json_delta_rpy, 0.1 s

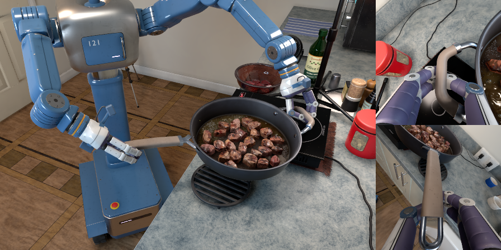R 755 -9 1076, 28 73 -62, 90 3 43, 0, tips 0 1 141, 12 0 144, -12 -1 143. L 745 543 1050, 57 21 -79, -1 -97 -26, 0, tips 0 7 141, 12 3 144, -12 6 142. Camera 1363 -79 1634, -75 27 -61, 34 94 0

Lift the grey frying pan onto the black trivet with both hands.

{"right": {"position": {"x": 2.6, "y": -14.5, "z": -1.3}, "rotation": {"roll": -0.2, "pitch": 0.1, "yaw": -0.9}}, "left": {"position": {"x": 12.1, "y": -14.5, "z": -0.5}, "rotation": {"roll": 0.0, "pitch": 0.0, "yaw": -1.0}}}
